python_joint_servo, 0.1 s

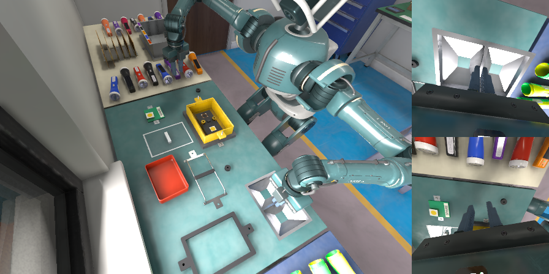R joints 125 54 -120 112 -72 83 122, 418 -251 135, 0 -1 -100, -94 -33 1, 28. L joints 91 90 -87 114 91 -93 24, 351 435 83, 0 0 -100, 0 100 0, 5. Torso joints 246. Base. Camera 677 506 690, -30 -52 -80, -90 44 5
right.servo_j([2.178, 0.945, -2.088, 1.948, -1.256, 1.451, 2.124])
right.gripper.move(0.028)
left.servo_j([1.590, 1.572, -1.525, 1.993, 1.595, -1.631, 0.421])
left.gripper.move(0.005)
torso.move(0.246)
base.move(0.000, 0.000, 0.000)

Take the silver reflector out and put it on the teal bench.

left.servo_j([1.514, 1.577, -1.572, 1.992, 1.542, -1.517, 0.415])
left.gripper.move(0.000)
